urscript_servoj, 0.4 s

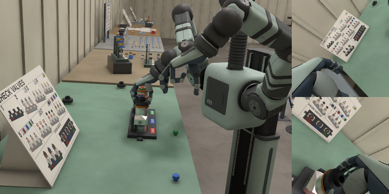R joints 157 1 58 119 71 -28 51, 414 -90 141, 1 0 -100, 73 -68 0, 46, tips 11 9 104, 18 66 106, 4 68 105, -11 62 102. L joints 162 35 28 65 59 -62 -90, 503 349 315, -1 0 -100, -82 57 1, 66, tips 13 0 105, 20 -79 106, 5 -78 106, -8 -34 55. Torso joints 622. Base. Camera 942 1082 547, -40 -87 -29, -91 41 5
servoj([2.7382, 0.0230, 1.0069, 2.0708, 1.2358, -0.4832, 0.8835]) # right
rq_move(111) # right
set_thumb([0.011, 0.009, 0.104]) # right
set_index([0.018, 0.066, 0.106]) # right
set_middle([0.004, 0.068, 0.105]) # right
set_ring([-0.011, 0.062, 0.102]) # right
servoj([2.8195, 0.6193, 0.4933, 1.1299, 1.0330, -1.0735, -1.5718]) # left
rq_move(46) # left
set_thumb([0.013, 0.000, 0.105]) # left
set_index([0.020, -0.079, 0.106]) # left
set_middle([0.005, -0.078, 0.106]) # left
set_ring([-0.008, -0.034, 0.055]) # left
set_torso([0.622])
set_base([0.000, 0.000, 0.0000])

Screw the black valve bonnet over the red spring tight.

servoj([2.7206, -0.0564, 0.9862, 1.9869, 1.2955, -0.5886, 0.9794]) # right
rq_move(103) # right
set_thumb([0.012, 0.008, 0.104]) # right
set_index([0.018, 0.067, 0.106]) # right
set_middle([0.004, 0.069, 0.106]) # right
set_ring([-0.011, 0.063, 0.102]) # right
servoj([2.8207, 0.6191, 0.4938, 1.1309, 1.0338, -1.0736, -1.5712]) # left
set_base([0.000, 0.000, 0.0002])
